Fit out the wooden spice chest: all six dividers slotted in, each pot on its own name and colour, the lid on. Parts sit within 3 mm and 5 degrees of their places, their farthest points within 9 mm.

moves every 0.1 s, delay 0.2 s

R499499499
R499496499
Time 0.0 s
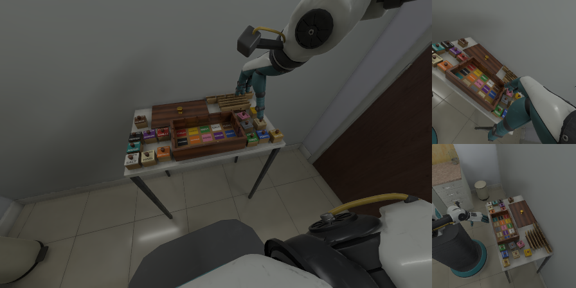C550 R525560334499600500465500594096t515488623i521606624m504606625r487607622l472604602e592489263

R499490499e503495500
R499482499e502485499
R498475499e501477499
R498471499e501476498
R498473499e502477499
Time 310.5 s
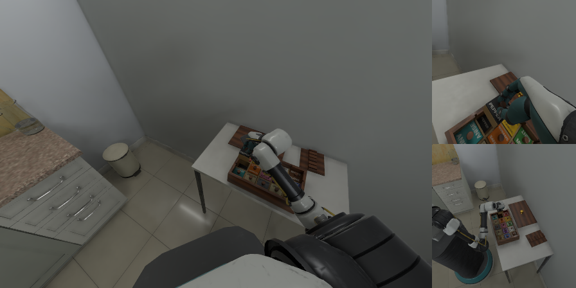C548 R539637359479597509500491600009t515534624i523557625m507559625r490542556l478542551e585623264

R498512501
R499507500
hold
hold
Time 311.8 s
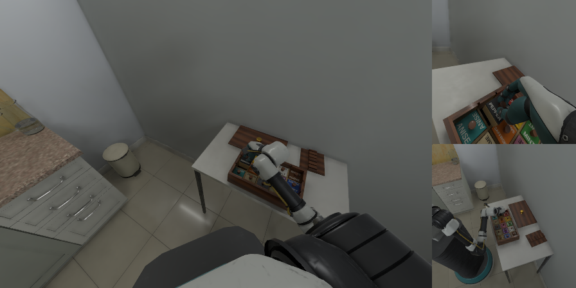C548 R540647358479597508499492600009t515534624i523557625m507559625r490542556l478542551e583625260

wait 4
R498499500
R497501501500500499500
R495502502499500499500
R494502502498500499500
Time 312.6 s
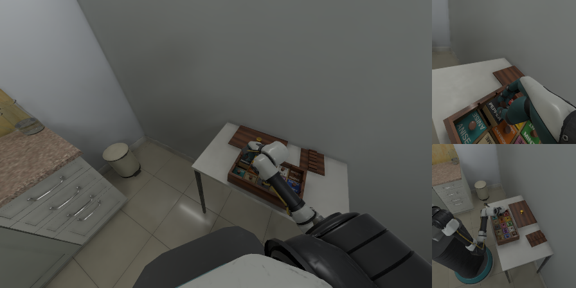C548 R540647359479597508499492600009t515534624i523557625m507559625r490542556l478542551e582626260

R493502502498500499500
R494502501
R497503501
R499504500
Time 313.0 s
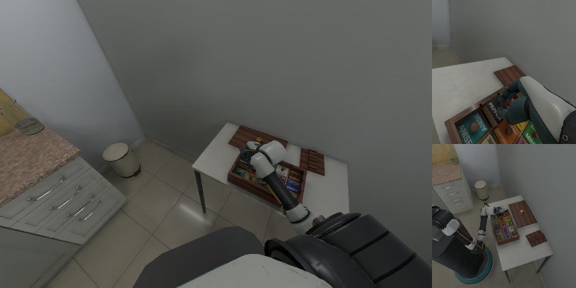C548 R538649359480598505499494600009t515534624i523557625m507559625r490542556l478542551e576629261

R499505500
R499505499
R499504500
R499505500500500499500
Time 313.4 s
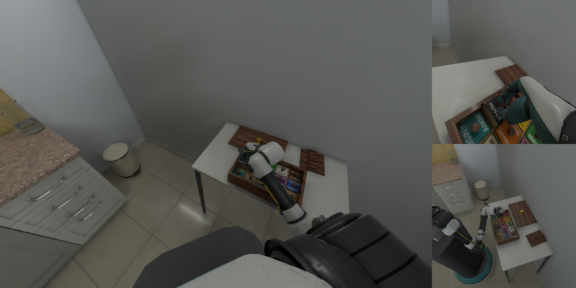C548 R538651359480598505499494600009t515534624i523557625m507559625r490542556l478542551e575629261

R499505500
R498505499
R499505499
R499505500
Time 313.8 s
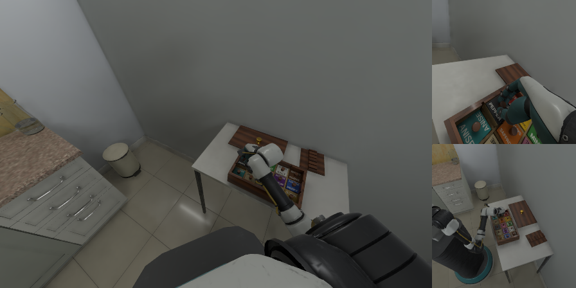C548 R538653359481598505499494600009t515534624i523557625m507559625r490542556l478542551e574630260

R499505500
R499505500
R499505499
R499504499
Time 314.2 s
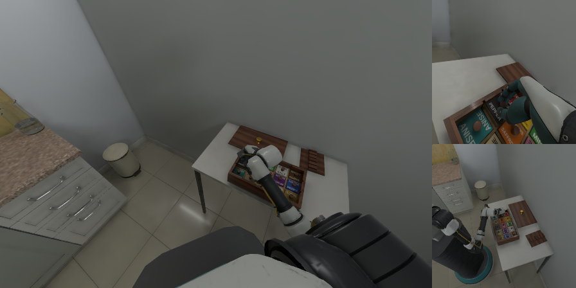C548 R538656359481598505499494600009t515534624i523557625m507559625r490542556l478542551e573630259

R499505499
R499505500
R499505500
hold
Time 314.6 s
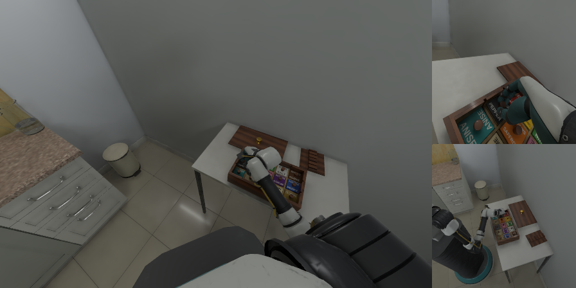C548 R538658359481598505499494600009t515534624i523557625m507559625r490542556l478542551e572631258

hold
Rt501509497m500495498
R499499500t500503499i500498499m500498499
Rt500499500i500501500m500501500
Rt500497500i500503500m500503500
Ri500503500m500503500
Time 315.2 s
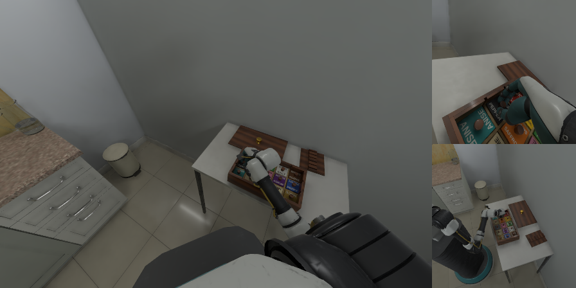C548 R538659359481598505499494600011t515533624i524558625m507560625r490542556l478542551e572631258

hold
Ri500503500r500499501l500499501
R499497500t500489500i500513500m500511500r500497503
R499494500i500513500r500498506l501498505
R500489501l501499504
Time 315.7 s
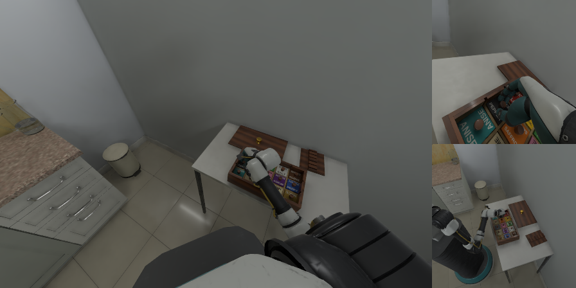C548 R538659359481598505499494600017t515531624i524562625m507563625r490542556l478541551e572631258

R501484503500501500500l501498504
R506479512501504499500r500500502l500500504
R514474525502508497500r500500502l500500504
R522475536502512495500r500500502
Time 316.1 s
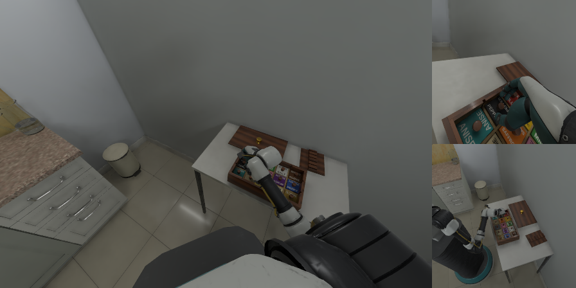C548 R538655360481598506500494600038t514520624i524574625m507573625r490540562l479539556e574630261

R526481543502514495500r500500502
R527488546502515494500r500500502
R528494548503515494500r500500502
R528498547503515493500
